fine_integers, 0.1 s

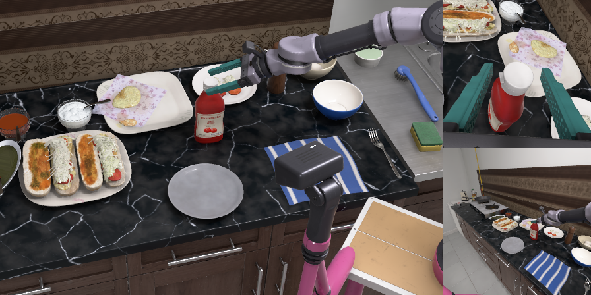R 405 684 206, -26 82 -51, 90 39 17, 61. Camera -982 -34 1425, 66 32 -68, 47 -88 4
40516,68395,20647,-11295,-19159,-8467,6111

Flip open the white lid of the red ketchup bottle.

40505,68358,20618,-11282,-19140,-8453,3711
